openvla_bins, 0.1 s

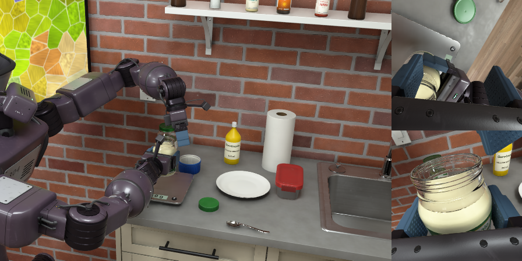R -109 85 1583, 30 -34 89, 95 15 -27, 83. L -43 30 1509, 19 97 17, 7 16 -98, 91. Camera 832, 4 -92 -39

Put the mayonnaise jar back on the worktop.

128 128 128 128 128 128 199 123 127 130 130 142 129 248
